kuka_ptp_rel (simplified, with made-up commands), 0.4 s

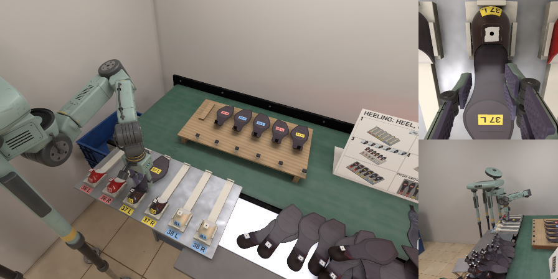R joints -14 103 78 142 -107 -87 -137, 376 -249 80, 0 0 -100, -14 99 0, 42. Torso joints 599. Base. Camera 100 -699 783, 60 37 -70, 55 -83 3

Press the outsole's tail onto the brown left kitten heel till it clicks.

PTP_REL {A1 0.24, A2 -0.07, A3 0.41, A4 0.03, A5 0.34, A6 0.17, A7 -0.35}
GRIP(12.5)
